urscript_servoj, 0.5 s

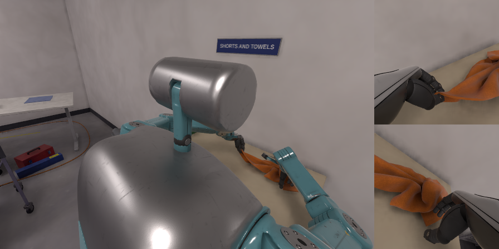R joints 72 14 -65 75 25 -84 68, 645 -97 855, 0 0 -100, 96 -27 0, 44, tips 15 17 124, 21 76 125, 4 76 125. L joints 83 38 -82 85 43 -52 77, 674 175 888, 16 -31 -94, -97 -22 -9, 0, tips 16 -41 123, 25 -54 125, 5 -51 124. Torso joints 255. Base. Camera -110 -242 1438, 60 68 -42, 76 -65 2
servoj([1.2586, 0.2463, -1.1326, 1.3083, 0.4387, -1.4636, 1.1795]) # right
rq_move(138) # right
set_thumb([0.015, 0.017, 0.124]) # right
set_index([0.021, 0.076, 0.125]) # right
set_middle([0.004, 0.076, 0.125]) # right
servoj([1.4399, 0.6686, -1.4243, 1.4754, 0.7578, -0.8991, 1.3485]) # left
rq_move(255) # left
set_thumb([0.016, -0.041, 0.123]) # left
set_index([0.025, -0.054, 0.125]) # left
set_middle([0.005, -0.051, 0.124]) # left
set_torso([0.255])
set_base([0.000, 0.000, 0.0000])

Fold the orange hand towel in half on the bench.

servoj([1.2710, 0.2308, -1.1558, 1.2278, 0.4533, -1.4067, 1.1715]) # right
rq_move(139) # right
set_middle([0.004, 0.077, 0.126]) # right
servoj([1.4422, 0.6701, -1.4234, 1.4784, 0.7593, -0.9015, 1.3480]) # left
set_thumb([0.018, -0.067, 0.111]) # left
set_index([0.019, -0.036, 0.116]) # left
set_middle([0.005, -0.044, 0.120]) # left
set_torso([0.254])
